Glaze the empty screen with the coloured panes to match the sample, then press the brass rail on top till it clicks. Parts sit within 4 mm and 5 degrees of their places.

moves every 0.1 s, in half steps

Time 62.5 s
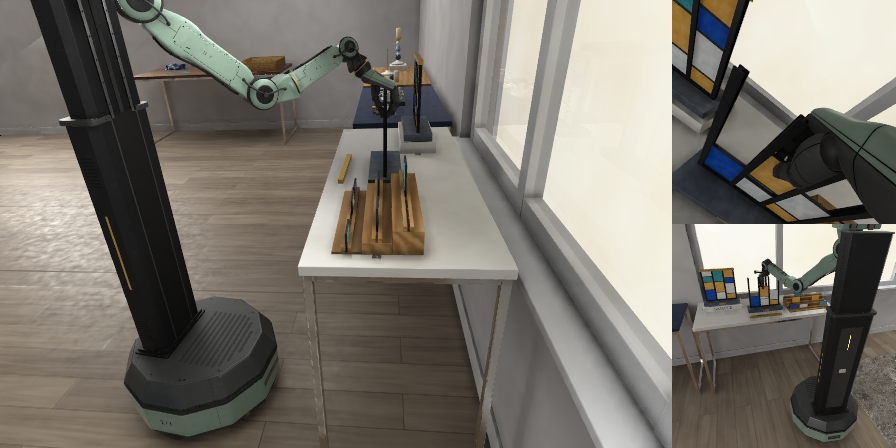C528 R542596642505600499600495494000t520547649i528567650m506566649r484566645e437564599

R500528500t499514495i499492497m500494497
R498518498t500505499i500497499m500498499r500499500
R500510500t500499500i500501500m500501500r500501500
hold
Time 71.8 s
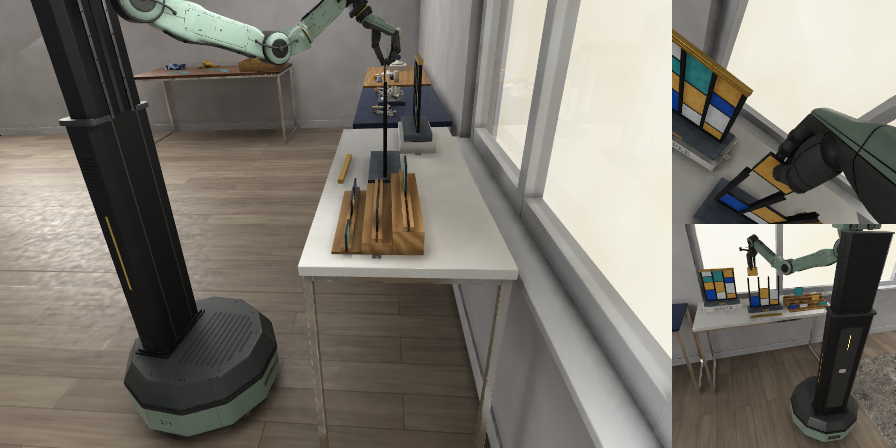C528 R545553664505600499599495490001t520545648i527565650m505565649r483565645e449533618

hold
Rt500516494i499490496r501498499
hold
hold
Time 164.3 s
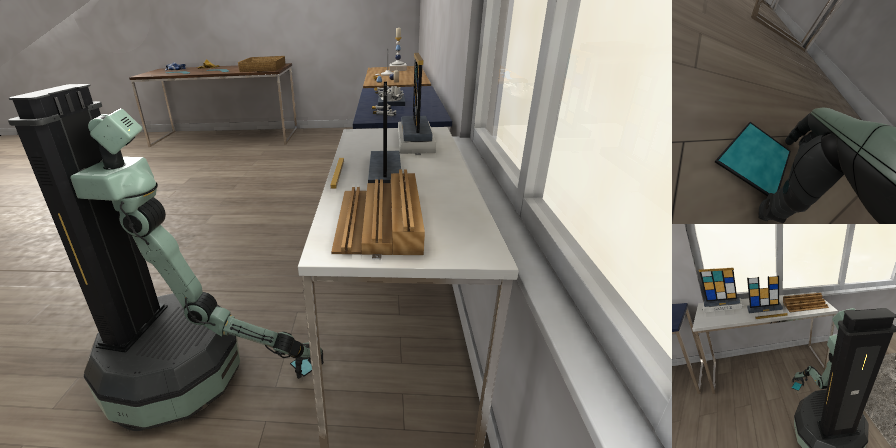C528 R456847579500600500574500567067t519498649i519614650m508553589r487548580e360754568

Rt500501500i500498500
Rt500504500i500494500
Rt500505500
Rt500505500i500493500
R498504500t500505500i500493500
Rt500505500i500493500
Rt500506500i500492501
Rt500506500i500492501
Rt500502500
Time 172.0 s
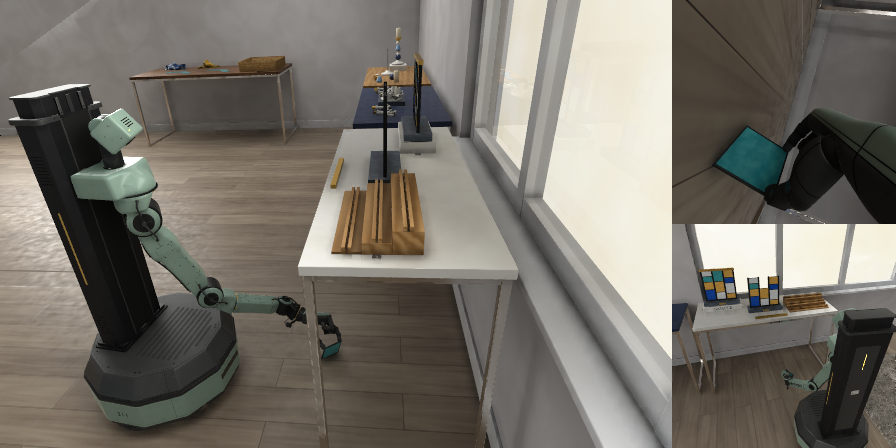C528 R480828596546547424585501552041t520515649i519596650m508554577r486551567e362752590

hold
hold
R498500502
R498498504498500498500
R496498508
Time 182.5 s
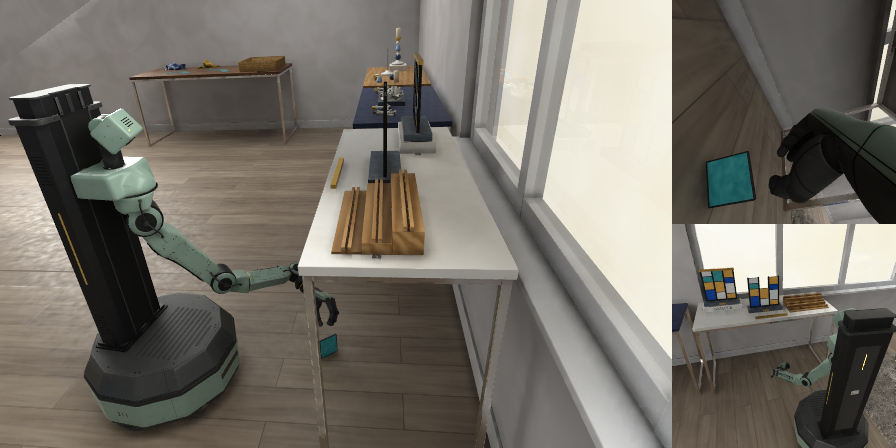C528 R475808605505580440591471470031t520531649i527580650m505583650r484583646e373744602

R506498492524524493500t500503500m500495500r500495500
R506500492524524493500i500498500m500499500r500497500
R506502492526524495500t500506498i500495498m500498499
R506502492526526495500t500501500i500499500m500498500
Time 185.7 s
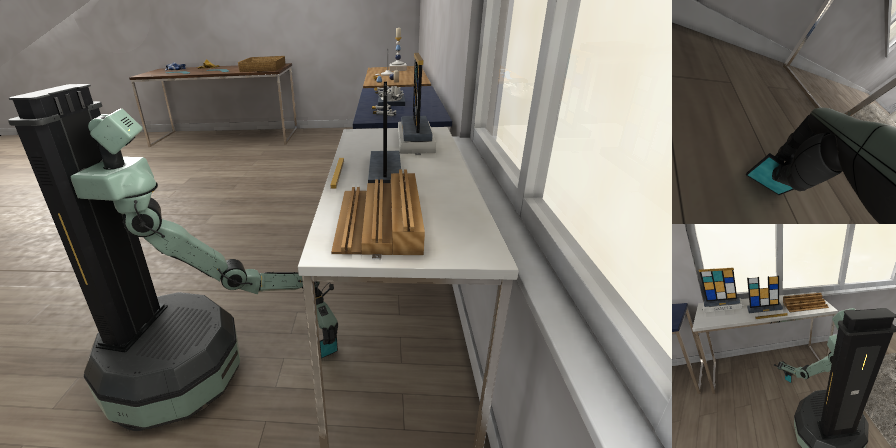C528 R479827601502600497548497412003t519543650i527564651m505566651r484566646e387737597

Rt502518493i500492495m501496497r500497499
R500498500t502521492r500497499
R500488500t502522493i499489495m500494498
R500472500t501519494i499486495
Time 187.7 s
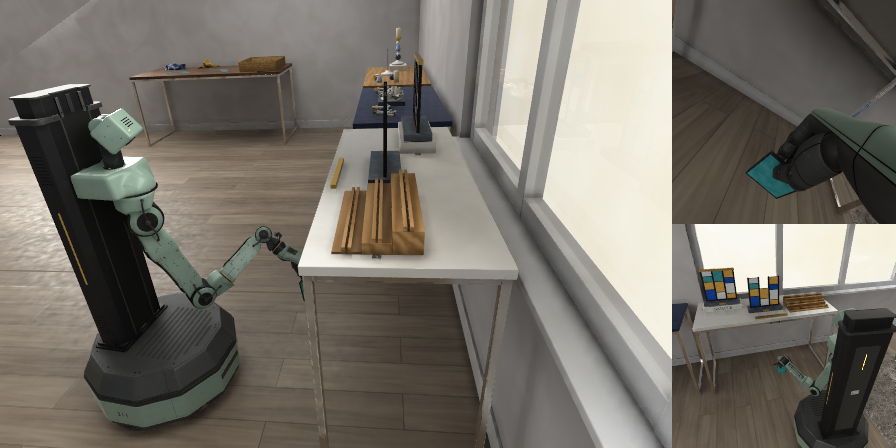C528 R454766632518598496594482472000t520545649i527565651m505564650r484563646e353754592

R469418560498476498500
R475418557498480498500
R481418553500486498500
R486430545500492500500
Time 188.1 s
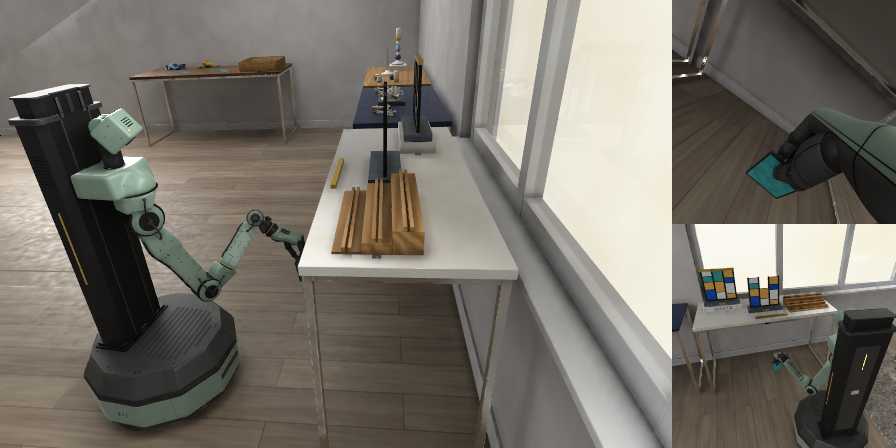C528 R449748644521598497597479487000t520545649i527565651m505564650r484563646e357752599

R490446535500494500500t500519493r500498499
R495464522
R499478512
R500490506
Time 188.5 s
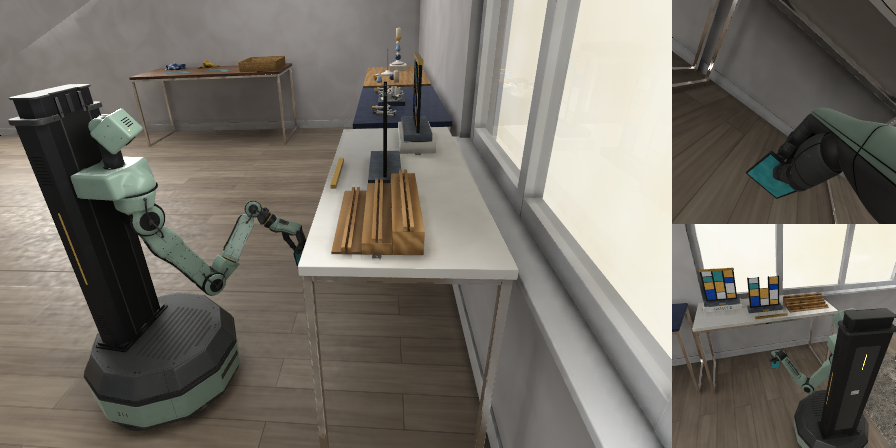C528 R447740649521598498597479490000t520545649i527565651m505564650r483563646e360748605

R500496502
hold
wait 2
R500496500
R500488500e502488502
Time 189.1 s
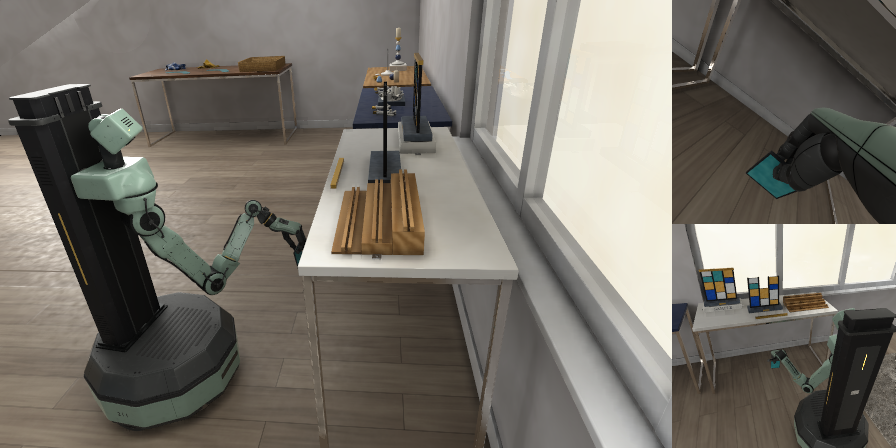C528 R447739650521598498597479490000t520545649i527565651m505564650r483563646e361748606

R500480500e500480500
R500476500e500474500
R500472500e500470500
R500464500e500464500
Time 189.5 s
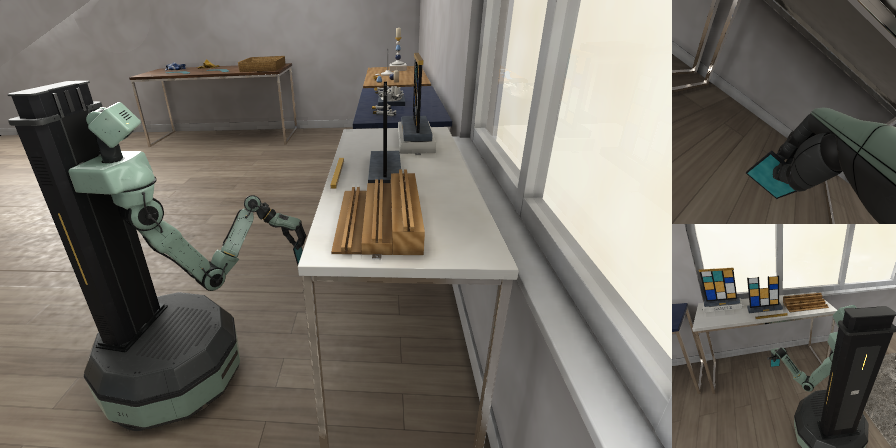C528 R447734650521598498597479490000t520545649i527565651m505564650r483563646e361743606

R500458498e502458502
R500452498t499519493r501498499e504456504
R500450500e506456506
R498456500e502458504
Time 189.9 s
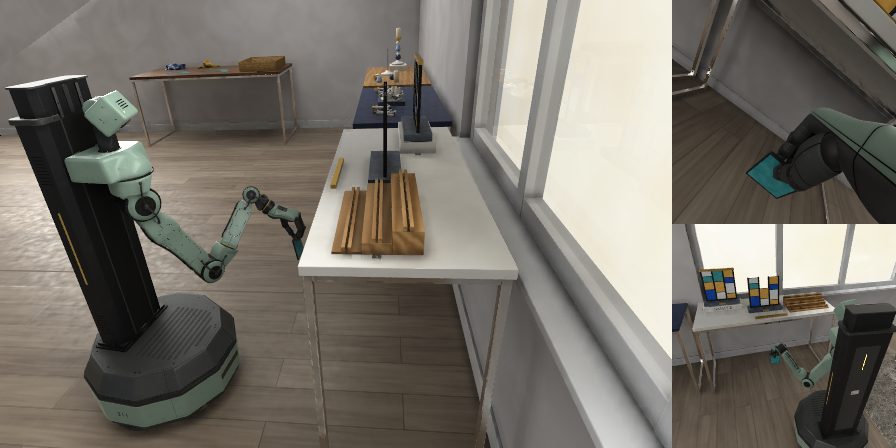C528 R447723650521598498597479490000t519545649i527565651m505564650r484563646e361734606

R498458500e502458502
R500460500e502458502
R500460500e502460502
R500462500e500462500
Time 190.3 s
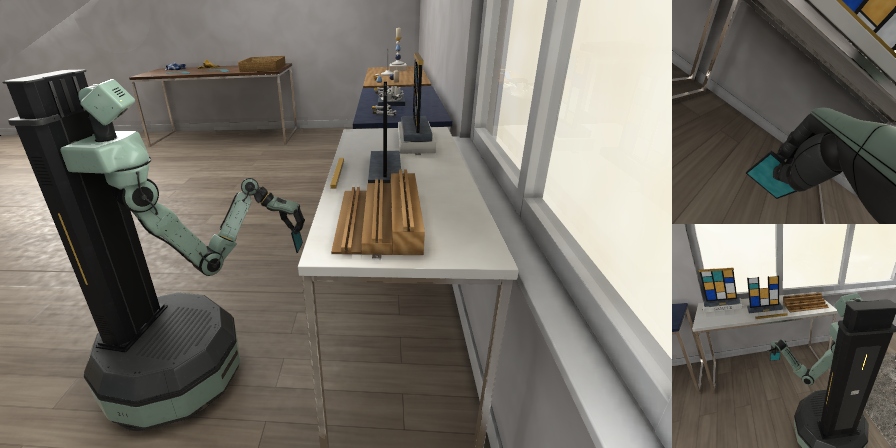C528 R447714650521598498597479490000t519545649i527565651m505564650r484563646e361725606

R500460500e500460500
R500458500e502458502
R500460500e502460500
R500462500e500460500
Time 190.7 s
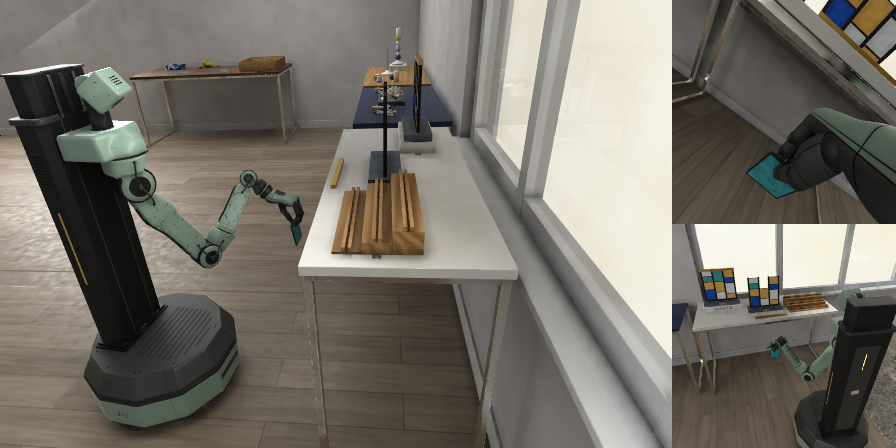C528 R447705650521598498597479490000t519545649i527565651m505564650r484563646e362716606

R500462500e500460500
R500462500e500460500
R500458500e502460502
R500462498e500460500
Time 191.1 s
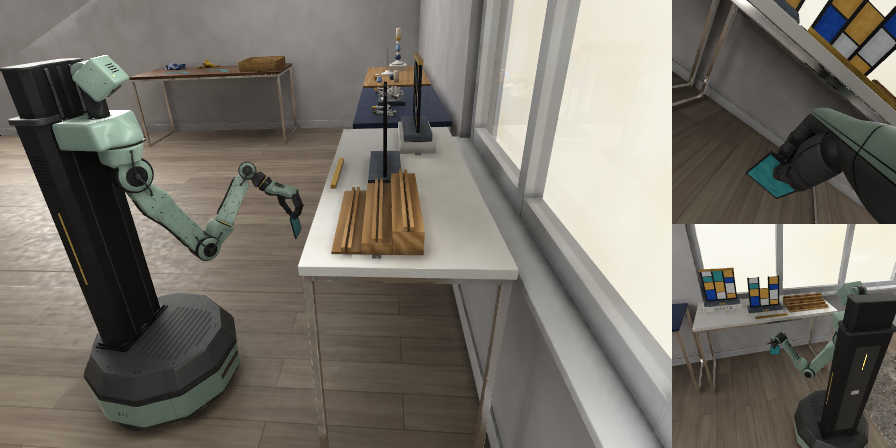C528 R447696650521598498597479490000t519545649i527565651m505564650r484563646e361708606

R500458498e500460500
R500458500e502458502
R500458500e502458502
R498460500e500460500
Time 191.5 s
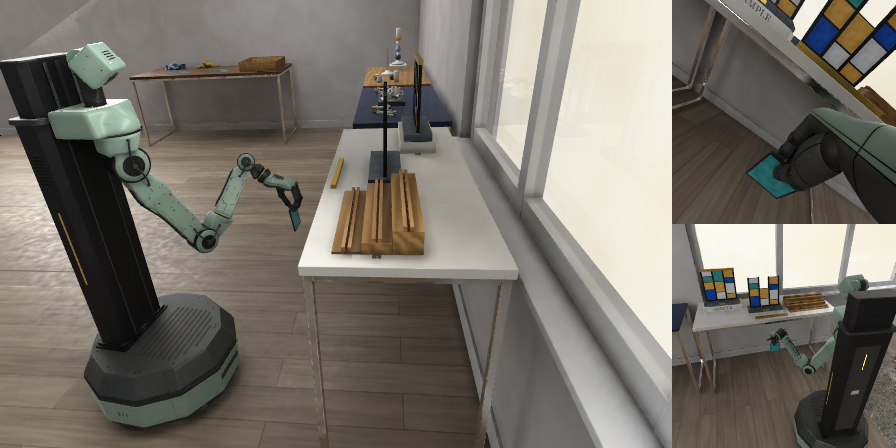C528 R447688650521598498597479490000t519545649i527565651m505564650r484563646e362699606

R498460500e500460500
R500462500e500460500
R500462500e500460500
R500462500t499519493i500485494r500499500e500460500
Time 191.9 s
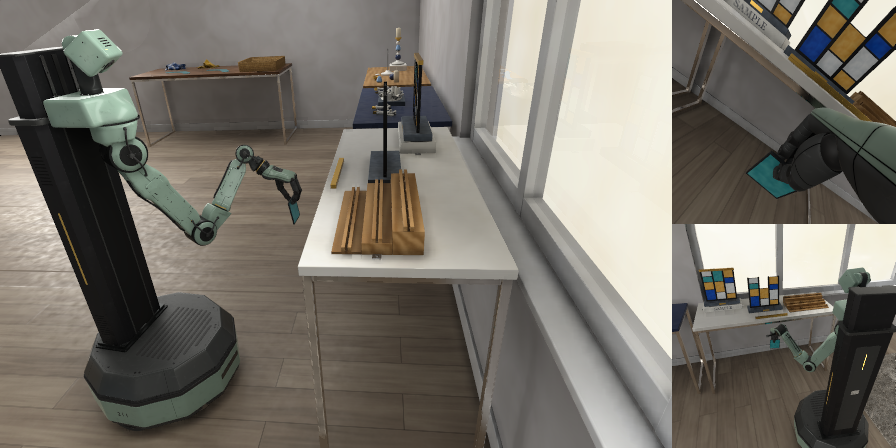C528 R447679650521598498597479490000t519545649i527565651m505564650r484563646e361690606

R500456500e502458502
R500458500e502458502
R500460500e500460500
R500460498r500497499e500460500
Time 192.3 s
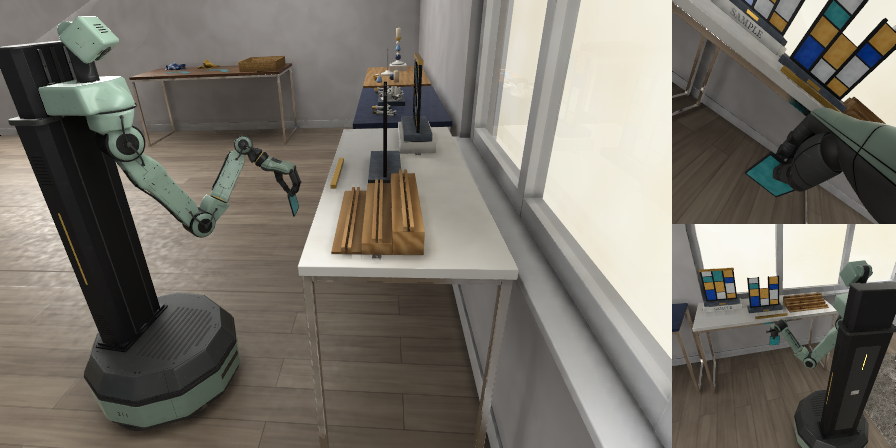C528 R447670650521598498597479490000t519545649i528565651m505564650r484564646e361681606

R500458498e502458502
R500460500e500460500
R500460500e500460500
R498462500e500460500
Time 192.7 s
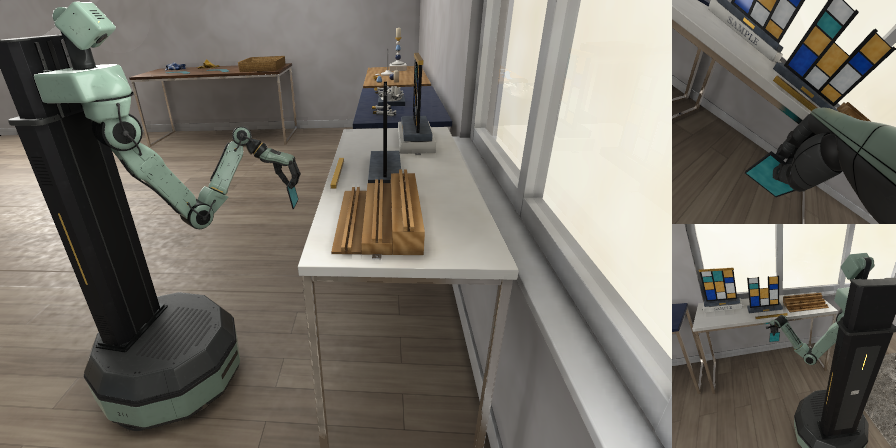C528 R447662650521598498597479490000t519545649i528565651m505564650r483563646e361673606

R498458500e502460502
R500460500e502460502
R500460500e502460502
R500462500i498486494r501496498e500460500
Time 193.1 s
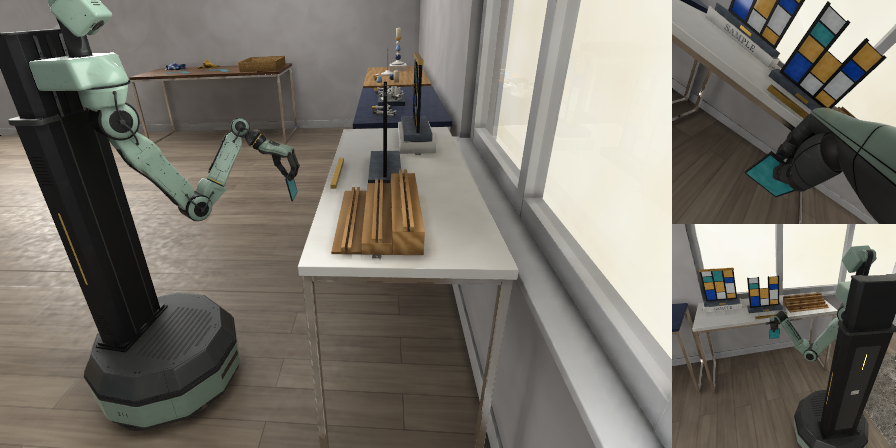C528 R447654650521598498597479490000t519545649i528565651m505564650r483563646e361664606

R500460500e500458500
R500458500e500458500
R500458500e500458500
R500464500r500498499e498460498
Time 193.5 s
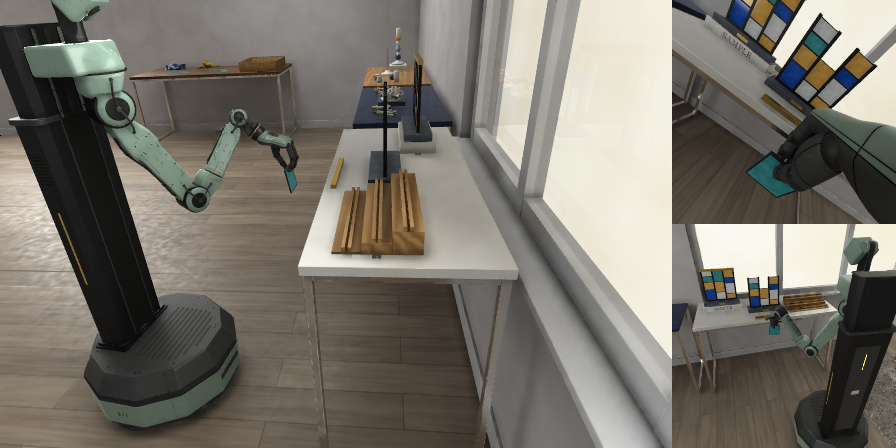C528 R447644650521598498597479490000t519545649i527565651m505564650r484563646e361655606

R500470498e496462496
R500476498e498470496
R500482500e500480500
R500488500e500488502
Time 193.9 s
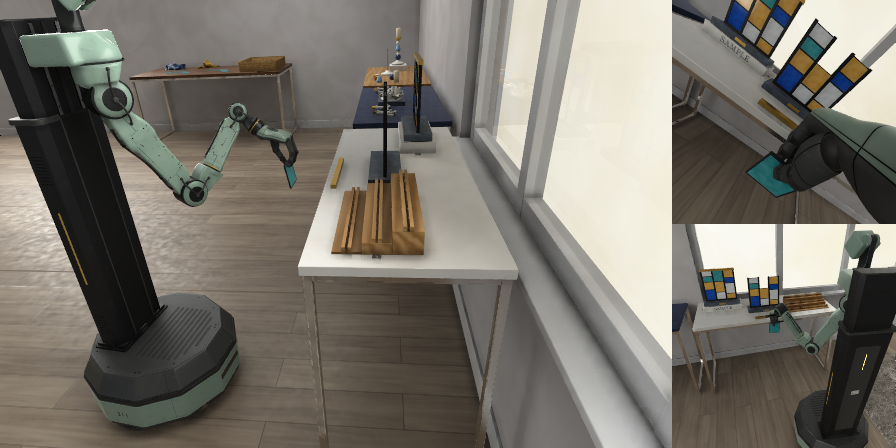C528 R447640650521598498597479490000t519545649i527565651m505564650r484563646e361649605

hold
hold
hold
R500496500
R500488500e502490502
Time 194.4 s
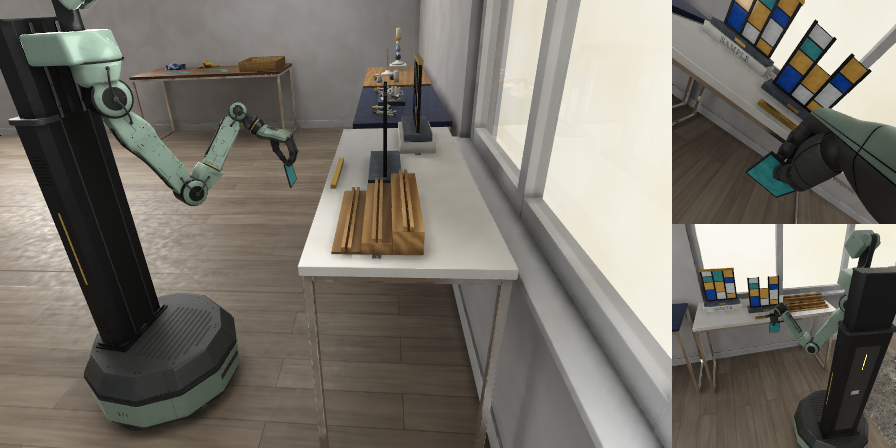C528 R447639650521598498597479490000t519545649i527565651m505564650r484563646e361648605

R498478500e502478502
R498470500e500468500
R500464500e500462500
R500454500e504458502
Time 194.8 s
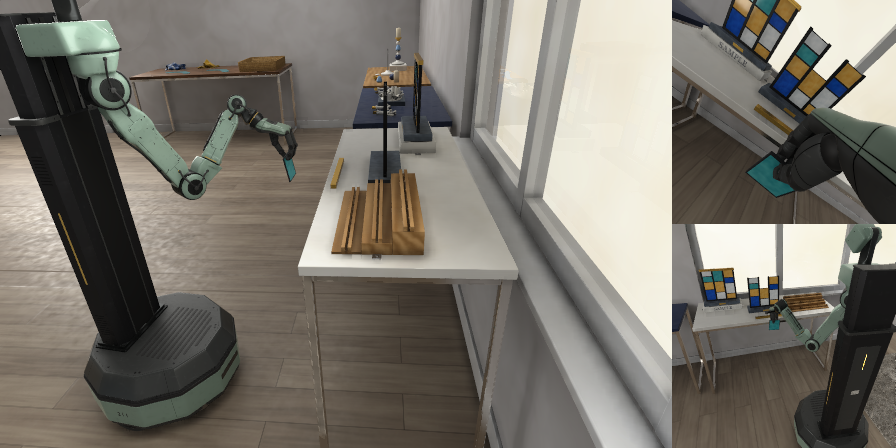C528 R447632650521598498597479490000t519545649i527565651m505564650r484563646e361642606

R500446500e506454508
R500448500e506456506
R500460498e502460502
R500462498e500462500
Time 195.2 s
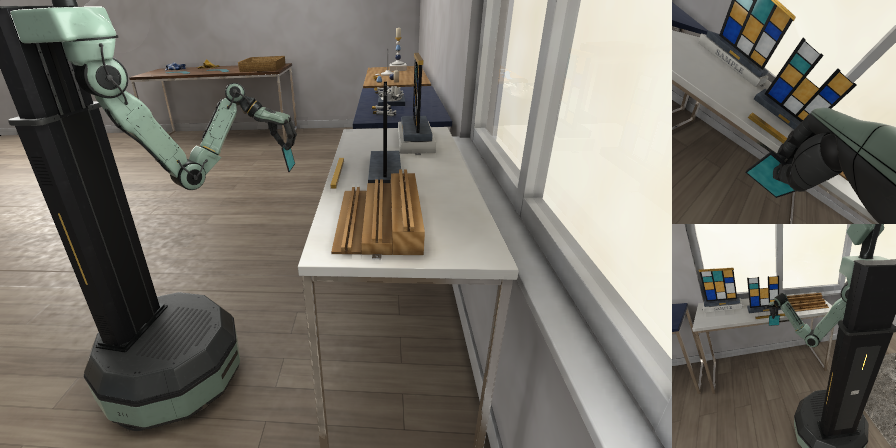C528 R447622650521598498597479490000t519545649i527565651m505564650r484563646e361633606

R500460500e502460502
R500460500e502460502
R498462500e500462500
R498462500e500460500
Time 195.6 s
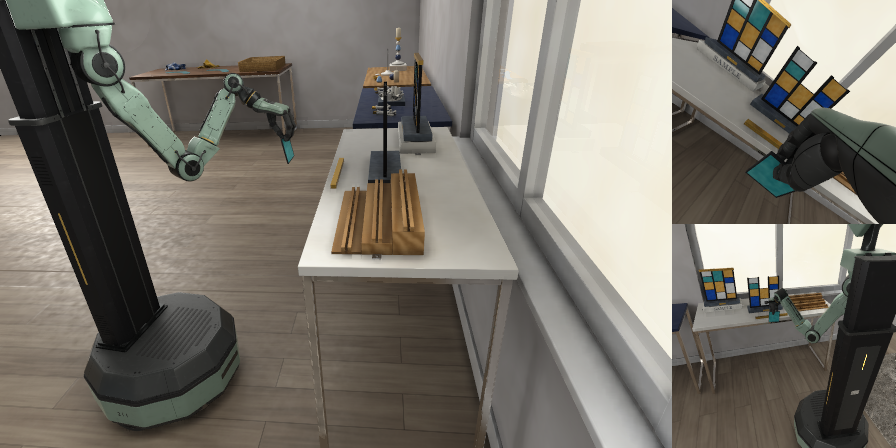C528 R447614650521598498597479490000t519545649i527565651m505564650r484563646e361624606

R500460500e500458502
R500460500e500458500
R500458500e502458502
R500460500e502460502
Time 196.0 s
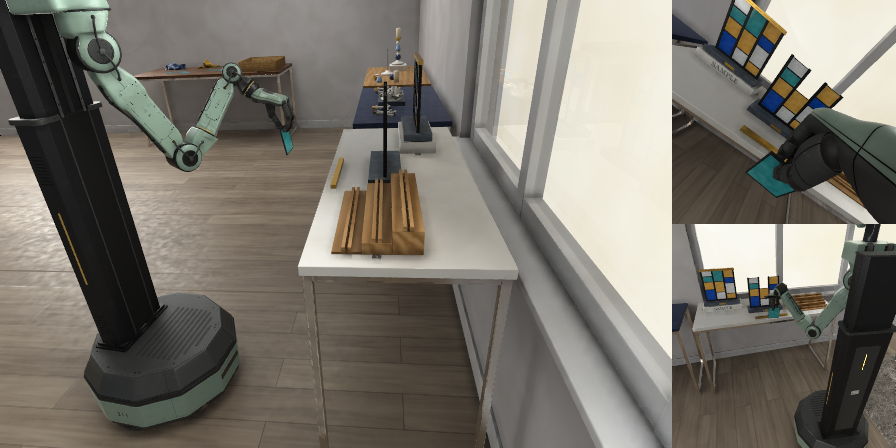C528 R447604650521598498597479490000t519545649i527565651m505564650r484563646e361616606

R500460498e502460500
R500458498e500458500
R500458500e500458500
R500458500e500458502
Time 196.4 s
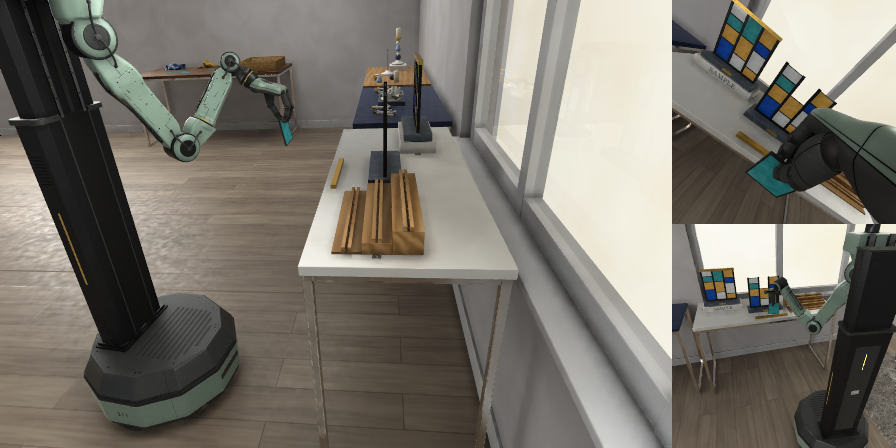C528 R447596650521598498597479490000t519545649i527565651m505564650r484563646e361607606

R498460500e500460502
R498460500e500460500
R500460500e500460500
R500460500e500458500
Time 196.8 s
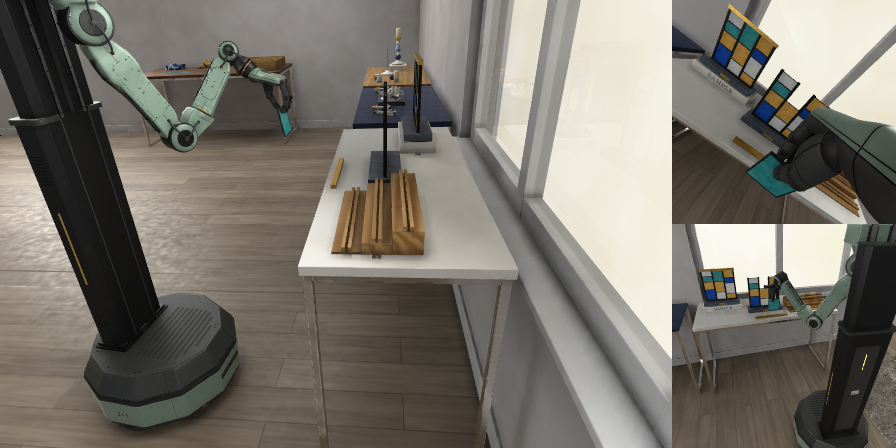C528 R447588650521598498597479490000t519545649i527565651m505564650r484563646e361598606

R500460498e500458500
R500458498t498519493r501497499e500458500
R500462500e500460500
R500470500e496464496
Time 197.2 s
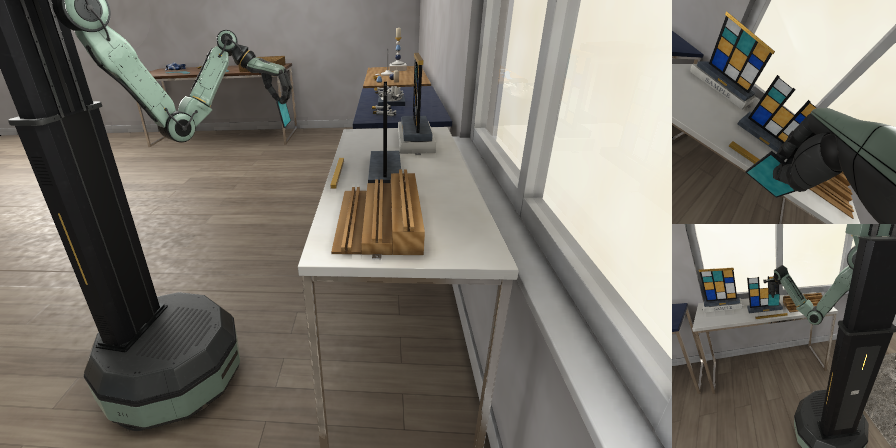C528 R447579650521598498597479490000t519545649i527565651m505564650r484563646e361589606

R500482500e496474496
R500490500
hold
R500498500
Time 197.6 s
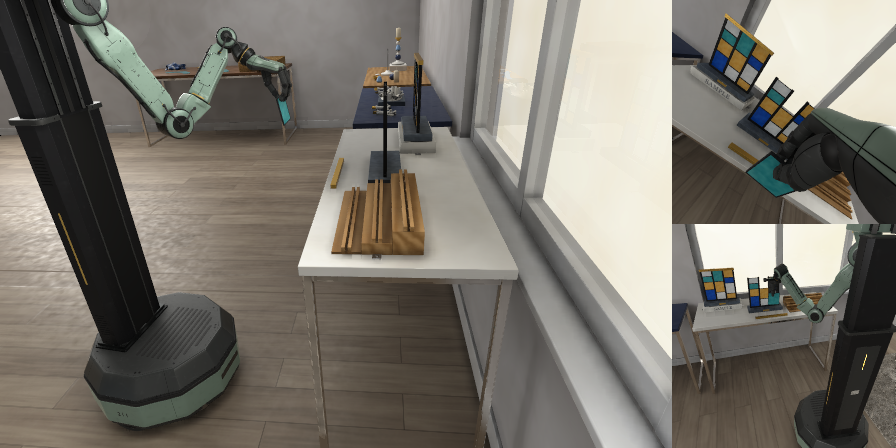C528 R447577650521598498597479490000t519545649i527565651m505564650r484563646e361586605

hold
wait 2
B504500500
B515500500
B528500500
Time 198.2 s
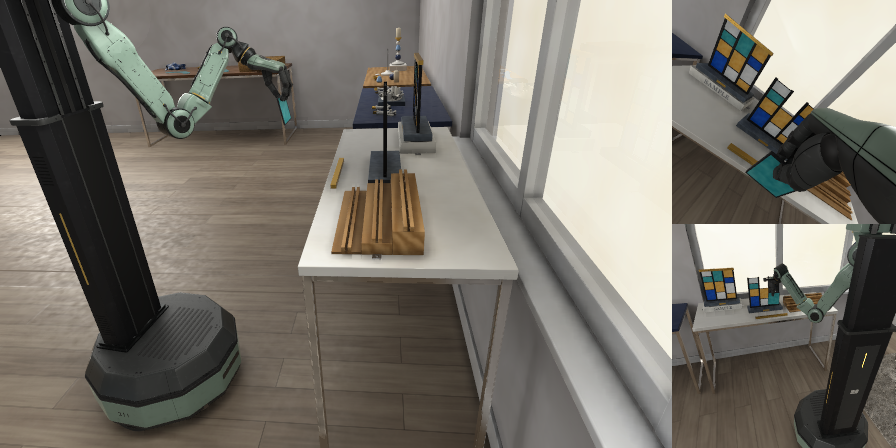C528 R449576649521598498597479490000t519545649i527565651m505564650r484563646e363586605

R508502498500500502500 B539500500
B547500500
B552500500
B553500501
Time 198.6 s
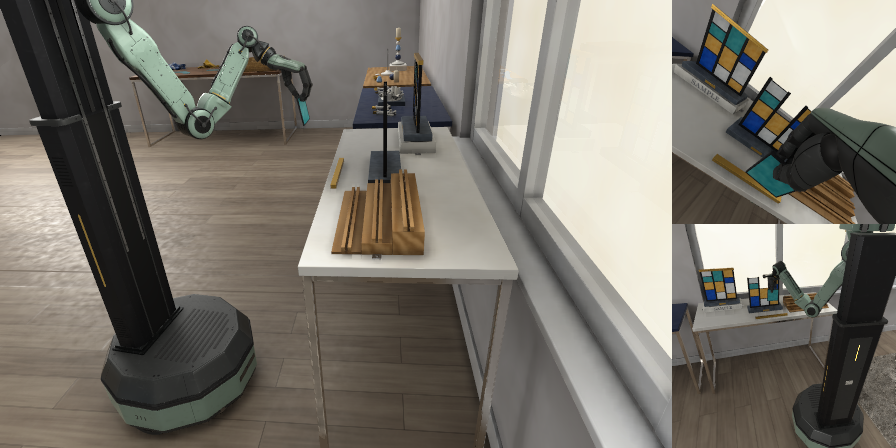C528 R469577645520598498597480490000t519545649i527565651m505564650r484563646e382586600

B551500501
B545500500
B536500500
B525500500
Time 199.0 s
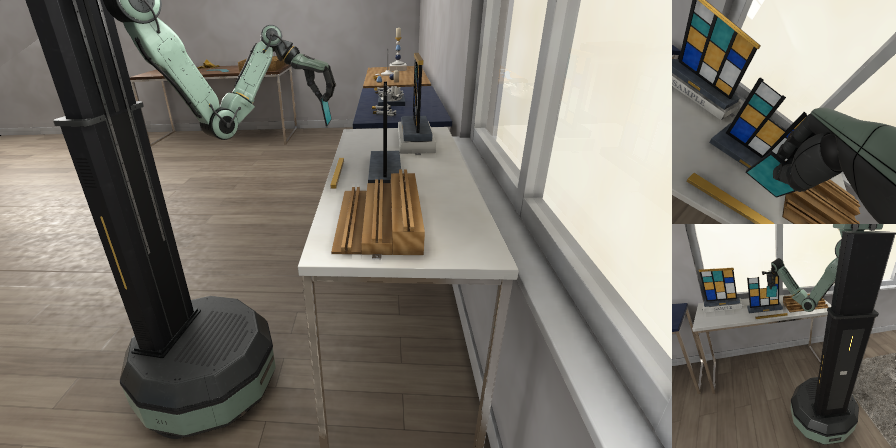C528 R489577640520598498597480490000t519545649i527565651m505564650r484563646e402586596

B512500500
hold
hold
hold
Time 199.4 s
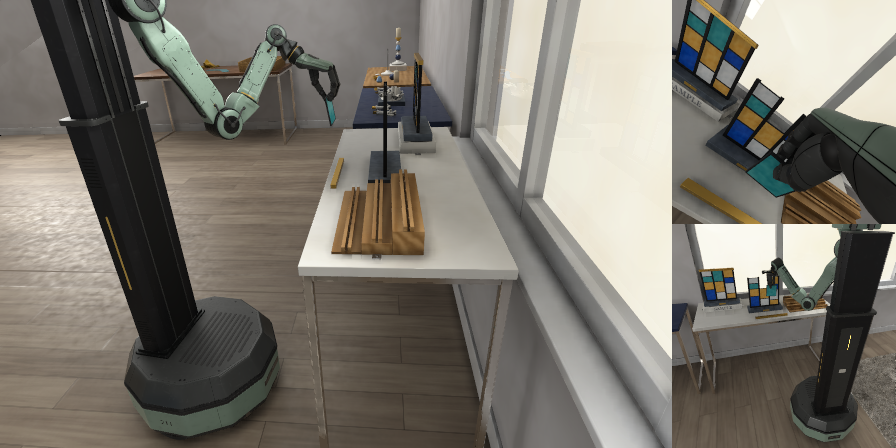C528 R491577640520598498597480490000t519545649i527565651m505564650r484563646e405586595

hold
hold
hold
hold
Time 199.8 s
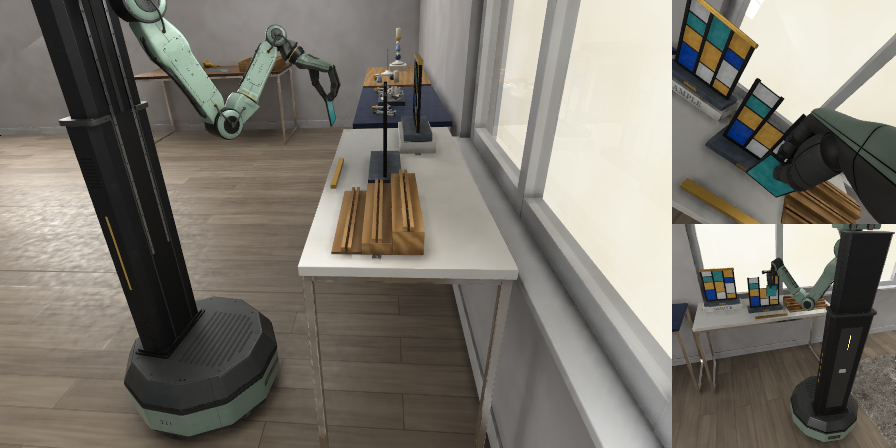C528 R491577640520598498597480490000t519545649i527565651m505564650r484563646e405586595

hold
hold
hold
R506488500
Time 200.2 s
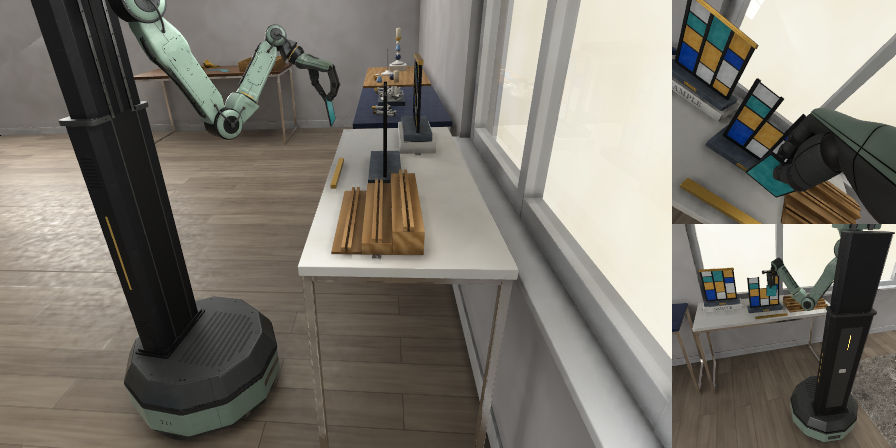C528 R491577640520598498597480490000t519545649i527565651m505564650r484563646e405586595

R512474499502500498500
R524452499506498496500
R534432498512496493500
R542418496515494489500
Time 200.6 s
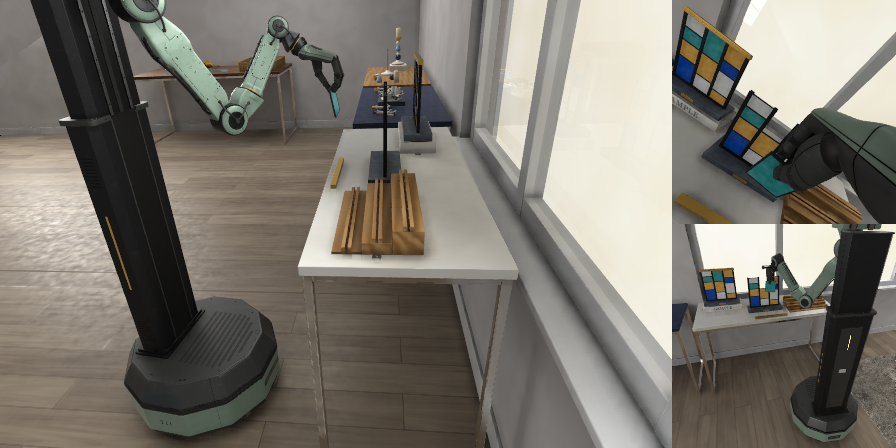C528 R495569640522597501597478491000t519545649i527565651m505564650r484563646e410582598

R546412496519492483500
R554412497517492483500
R562418499511494487500
R576432502500496500500
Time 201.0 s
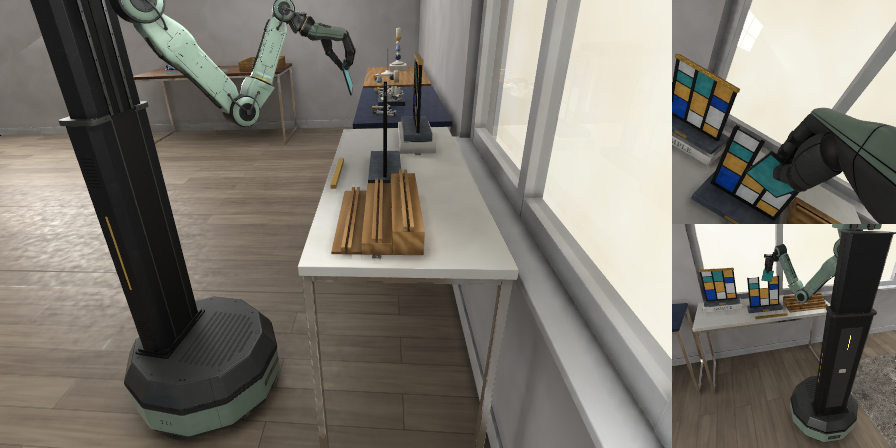C528 R508548640533593515595468493000t519545649i527565651m505564650r484563646e421576600

R586446505489498511500
R584462506485500517500
R578478506483500523500
R572488506483500523500
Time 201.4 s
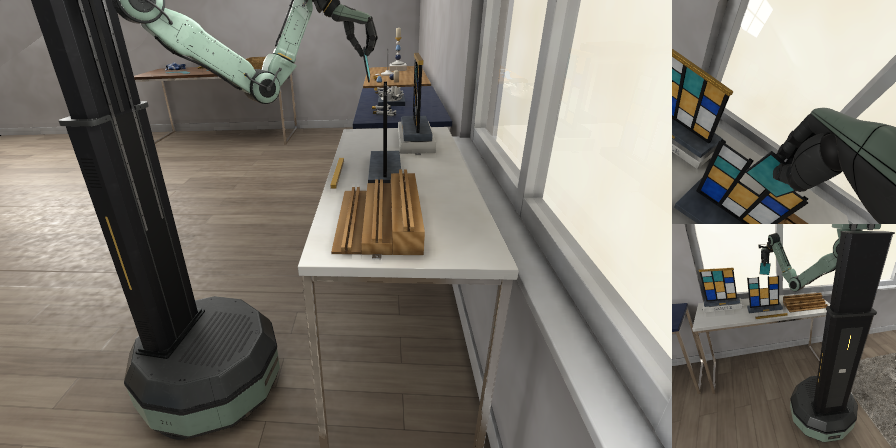C528 R524541641523597507597478496000t519545649i527565651m505564650r484563646e440558606

R568496504485500521500
R562504505489500519500
R554514503493500512500
R540522502496500506500
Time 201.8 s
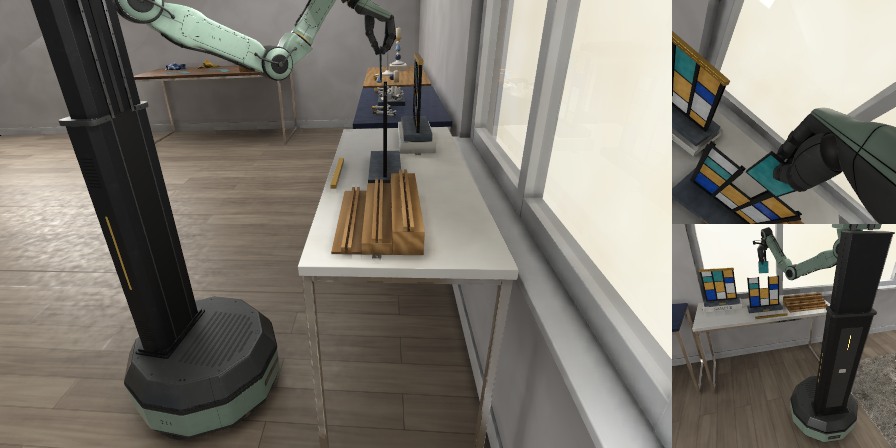C528 R540541641506600496600494498000t519545649i527565651m505564650r484563646e450542608

R520524503498500502500
R504520502
R498512500
hold
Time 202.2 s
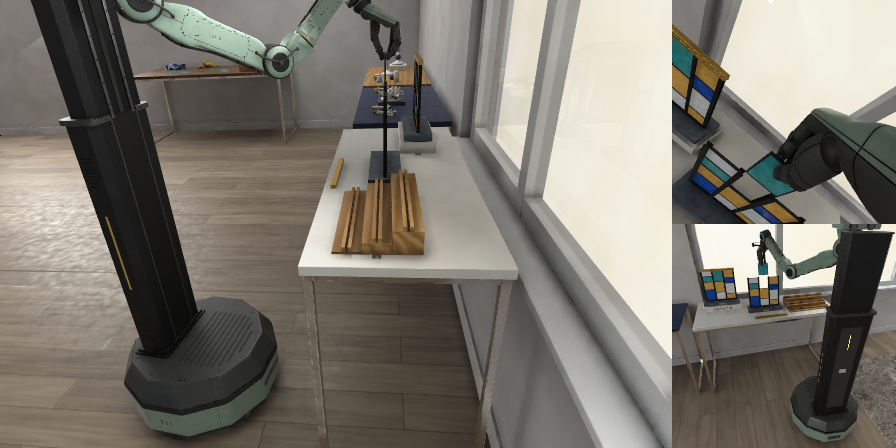C528 R542545641504600496600496498000t519545649i527565651m505564650r484563646e451542607

hold
hold
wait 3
R500506500
R502514502
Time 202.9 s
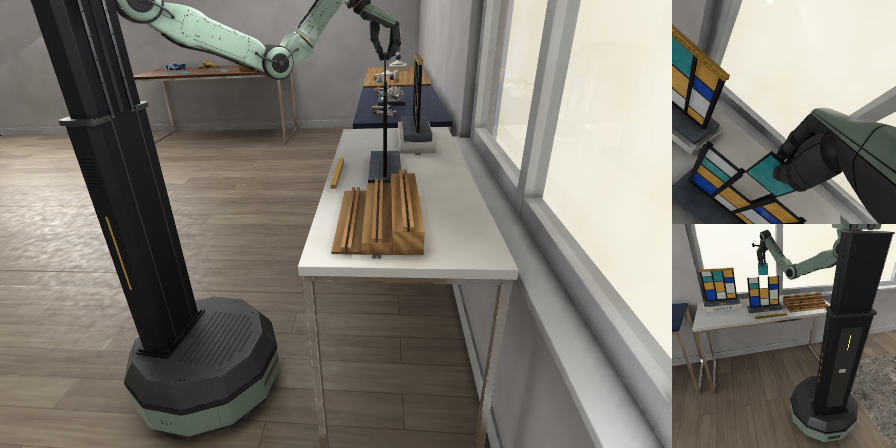C528 R542546642505600496600495498000t519545649i527565651m505564650r484563646e450543607

R502518502500500502500
R500516500
R500516498
R500518498
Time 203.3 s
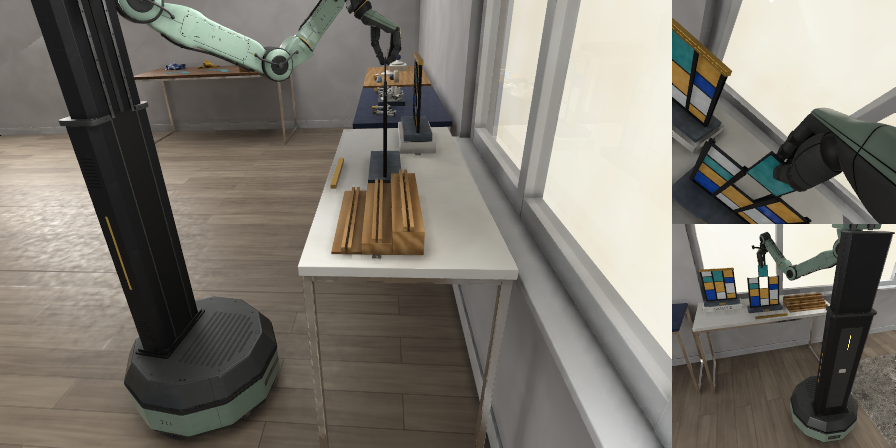C528 R543549642504600496600496498000t519545649i527565651m505564650r484563646e450544606

R498518500
R500514500
R500506500
hold
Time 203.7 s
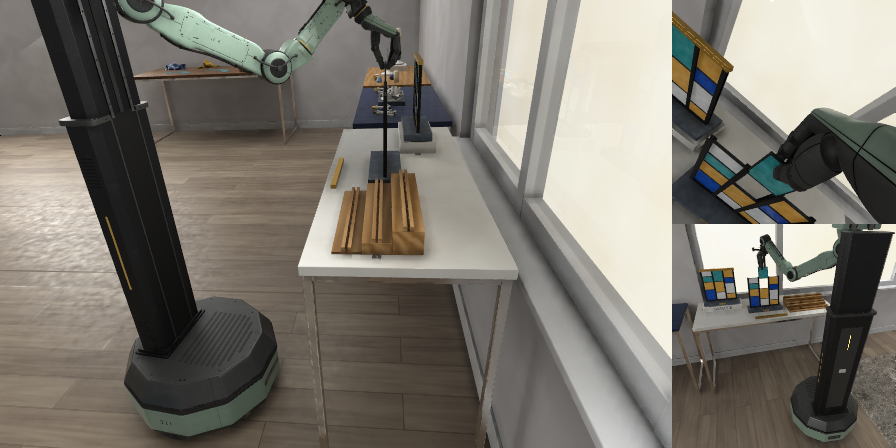C528 R543553642504600496600496498000t519545649i527565651m505564650r484563646e449546606

hold
hold
hold
R500510500t499519494
R500526500
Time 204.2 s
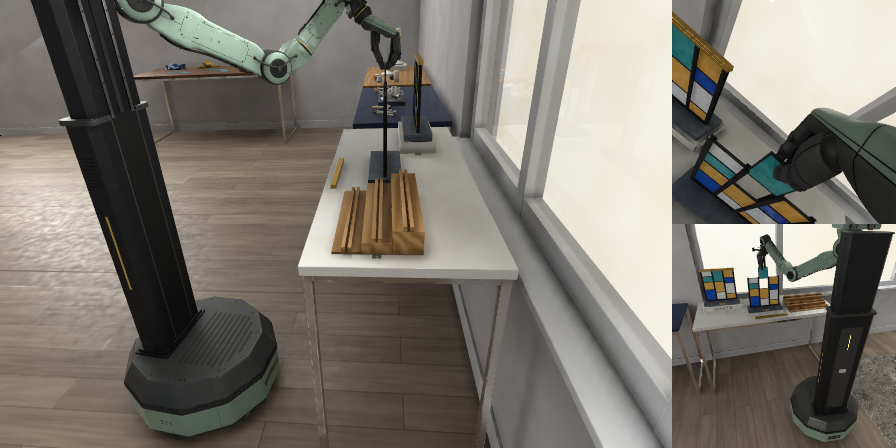C528 R543553642504600496600496498000t519545649i527565651m505564650r484563646e449546606

R500548500
R500566500
R500570498
R498562498
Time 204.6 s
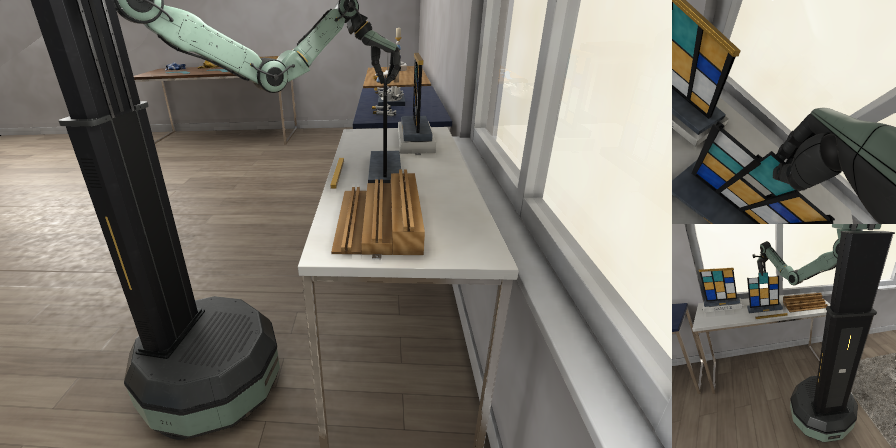C528 R543565642504600496600496498000t519545649i527565651m505564650r484563646e445553604

R498546500
R500530500t499514495i500489496m501496498
R500518500t500505499i500496499m500499500r500499500
R500510498t500499500i500501500m500501500r500501500
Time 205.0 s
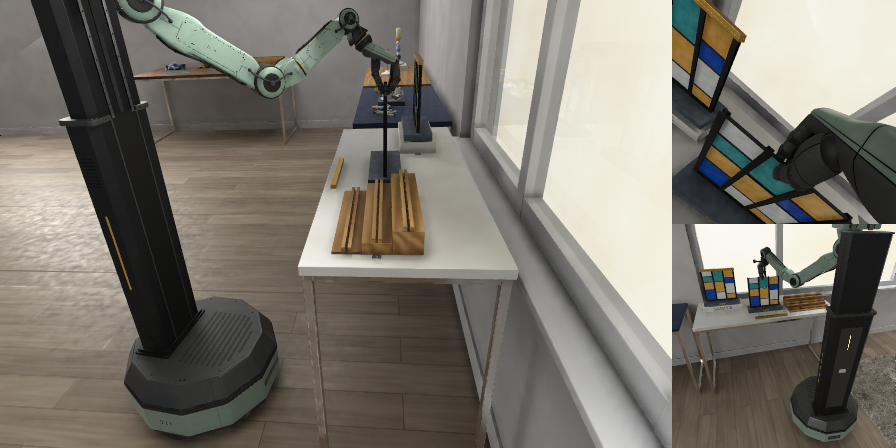C528 R543574642504600496600496498001t519545649i527565651m505564650r484563646e443556603

hold
Ri500501500m500501500r500501500
Rt500499500m500501500r500501500
Rt500497500i500503500m500503500r500503500
Rt500494499i499508499m500506499r500508500
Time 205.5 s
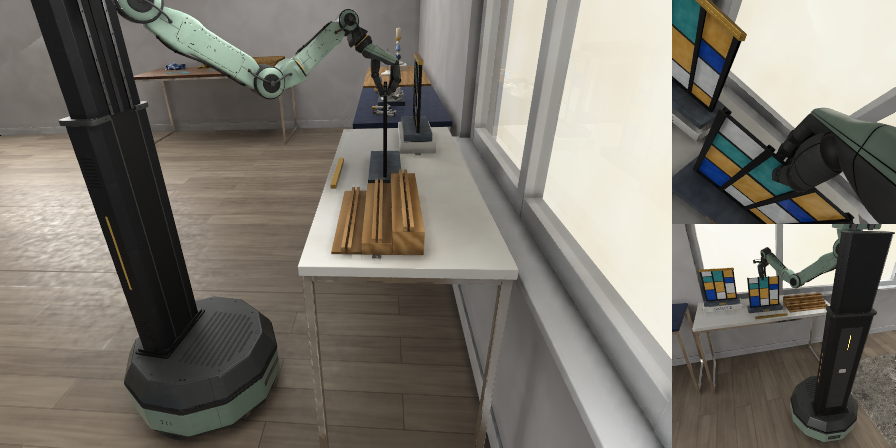C528 R543575642504600496600496498005t519542650i527567651m505566650r484564646e443557602

Rt500493499i500509499m500509500r500510499
Rt500496499i500506499r500509499
hold
hold
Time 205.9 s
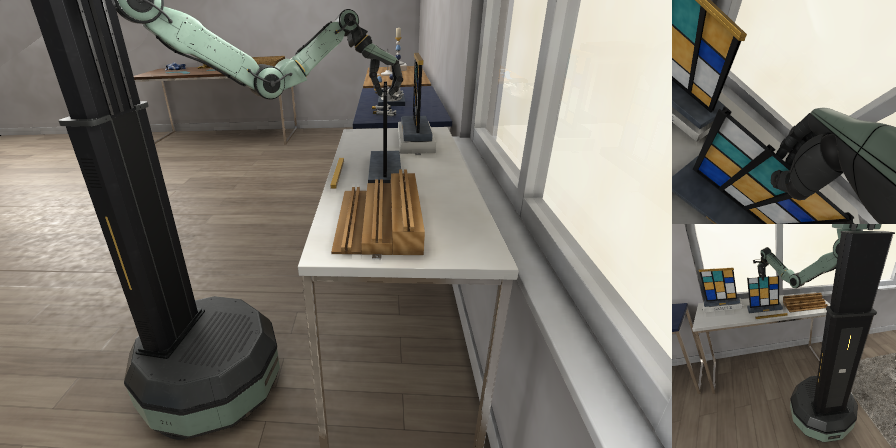C528 R543575642504600496600496498020t519536648i527576650m505575650r484576645e443557602

hold
hold
R500488500t500498500i500501500m500502499r500502500
R500474500t500495500i500505500m500506499r500505500
R500456500t500493500i500507500m500508500r500507500
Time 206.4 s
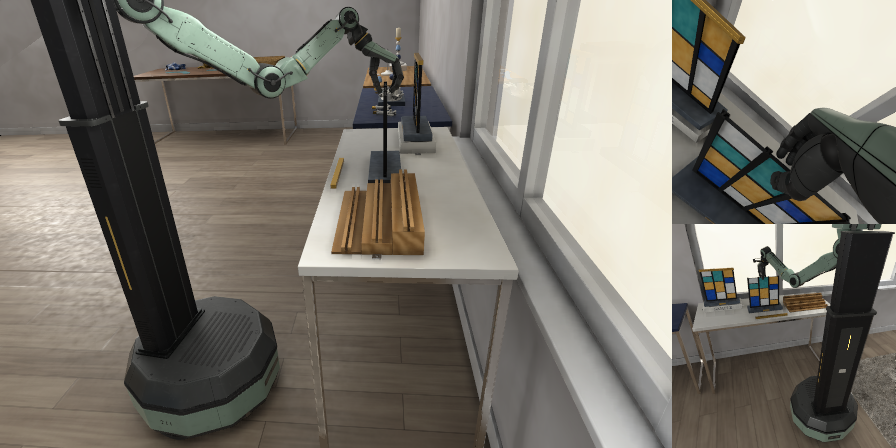C528 R543573642504600496600496498023t519535648i527577650m505577650r484578645e443555603

R496448500
R480458499502500498500
R462476498504500496500
R442494497506500492500
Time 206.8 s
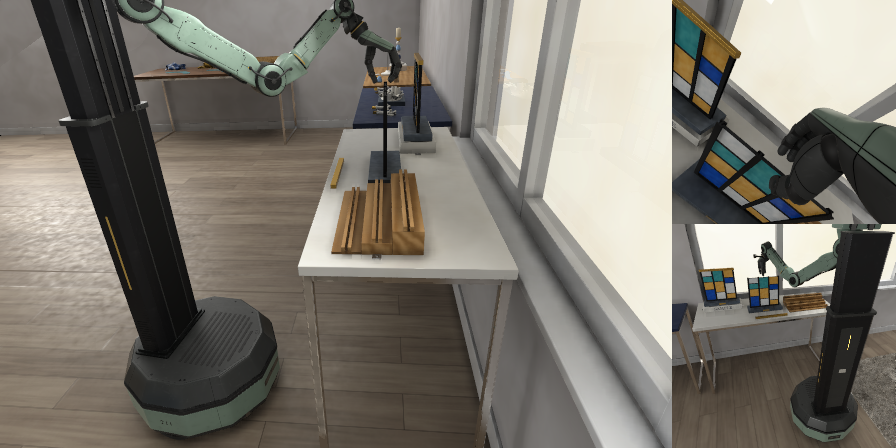C528 R539564641506600497600494498035t519529648i527583650m505584650r484584645e443556604

R430506496509500485500
R426518494513500481500
R425528492517500477500
R427536492519502477500
